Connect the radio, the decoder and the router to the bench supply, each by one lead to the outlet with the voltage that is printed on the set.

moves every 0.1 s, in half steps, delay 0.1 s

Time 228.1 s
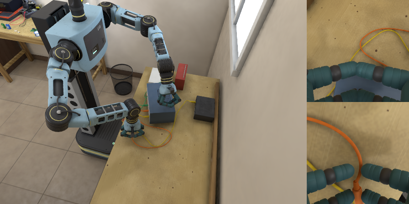C550 R474734386496600491400496500006t519489609i519511609m481512610r481488610e410657361 L524702409515584447403503476000t519503608i519494610m481495607r481505607e494645511

R504500512490566498500r500503497
R504500512491564496500
R506500513489564496500
R506500513489562496500r500503498
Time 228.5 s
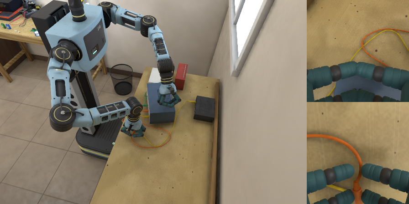C550 R475734387493599487408499540006t519489609i519511609m481511609r481488609e412659362 L524702409515584447403503476000t519503608i519494610m481495607r481505607e494645511

R509504514491552496500
R511510515493538497500
R510510513496524499500
Rr500504498
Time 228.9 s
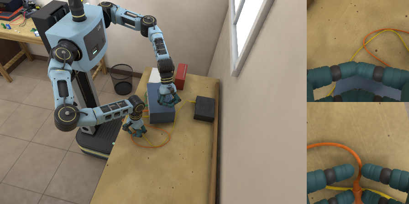C550 R477735389492598485420503560006t519489609i519511609m481511609r481488609e416662364 L524702409515584447403503476000t519503608i519494610m481495607r481505607e494645511

Rm500497498
Rm500497499
hold
hold
